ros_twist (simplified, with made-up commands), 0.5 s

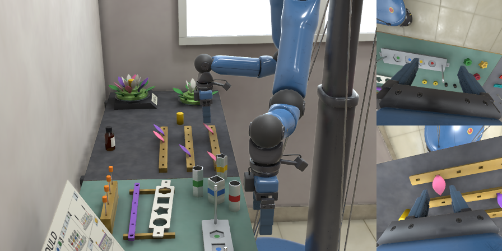R 338 -190 914, -5 1 -100, 0 100 1, 50. L 255 699 1028, 0 0 -100, 0 100 0, 94. Base. Camera 446 1746 1729, -2 -92 -40, -100 2 -1

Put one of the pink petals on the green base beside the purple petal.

right_twist: {linear: {x: 0.000, y: 0.001, z: -0.077}, angular: {x: -0.02, y: -0.02, z: 0.02}}
right_gripper: {position: 0.050}
left_twist: {linear: {x: 0.000, y: 0.000, z: 0.000}, angular: {x: 0.00, y: 0.00, z: 0.00}}
left_gripper: {position: 0.094}
cmd_vel: {linear: {x: 0.000, y: 0.000}, angular: {z: 0.000}}
